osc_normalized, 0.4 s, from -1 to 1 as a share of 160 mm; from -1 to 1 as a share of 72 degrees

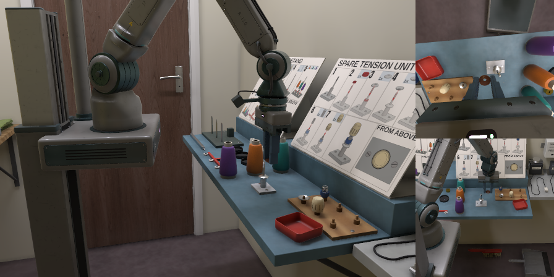R 470 -220 104, -1 1 -100, -17 99 1, 26. Base. Camera 255 -1034 365, 7 97 -25, 100 -7 -1

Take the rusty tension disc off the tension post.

[0.054, -0.285, -0.203, 0.000, 0.000, 0.000, 1.00, 0.000, 0.000, 0.000]
